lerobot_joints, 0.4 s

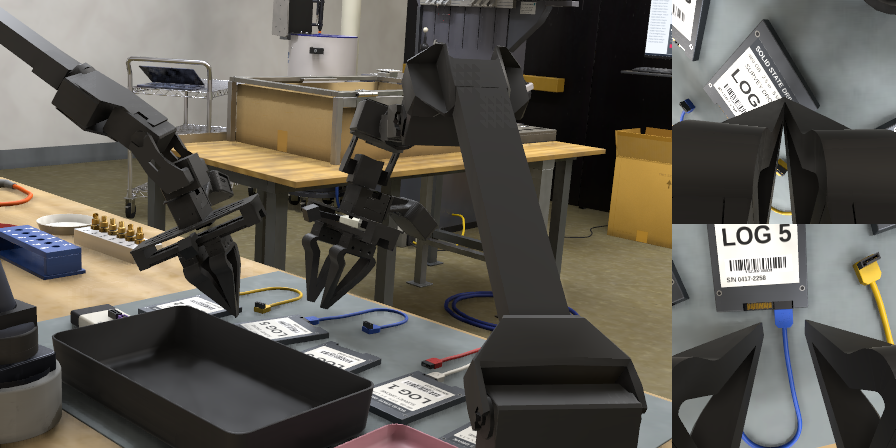R joints 45 51 48 18 90 66, 397 -47 884, -32 12 -94, 38 93 -1, 28. L joints 65 25 98 -7 31 97, 297 2 884, 25 -38 -89, -40 80 -45, 0. Camera -444 -658 1206, 80 57 -22, 59 -81 5
{"right_j1.pos": 44.7, "right_j2.pos": 50.9, "right_j3.pos": 47.8, "right_j4.pos": 18.2, "right_j5.pos": 90.0, "right_j6.pos": 65.6, "right_grip.pos": 42, "left_j1.pos": 64.6, "left_j2.pos": 24.6, "left_j3.pos": 97.7, "left_j4.pos": -7.1, "left_j5.pos": 31.2, "left_j6.pos": 97.1, "left_grip.pos": 0}

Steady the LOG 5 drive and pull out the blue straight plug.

{"right_j1.pos": 45.0, "right_j2.pos": 51.2, "right_j3.pos": 47.9, "right_j4.pos": 17.9, "right_j5.pos": 88.8, "right_j6.pos": 65.9, "right_grip.pos": 42, "left_j1.pos": 64.6, "left_j2.pos": 24.6, "left_j3.pos": 97.7, "left_j4.pos": -7.3, "left_j5.pos": 31.2, "left_j6.pos": 97.3, "left_grip.pos": 0}
